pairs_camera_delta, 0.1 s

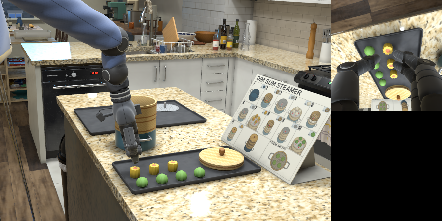R -100 133 1254, 19 93 30, -14 -28 95, 31, tips 0 -28 177, 15 25 178, -15 26 178. Base. Camera 583, 3 -96 -29

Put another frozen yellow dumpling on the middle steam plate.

position x=+1 y=+10 z=+4 rotation rx=+0.2 ry=+0.0 rz=-0.6 thumb thumb_x=+0 thumb_y=+0 thumb_z=+0 index index_x=+0 index_y=-1 index_z=+0 middle middle_x=+0 middle_y=+0 middle_z=+0 | base forward=+0 left=+0 turn_left=+0.0
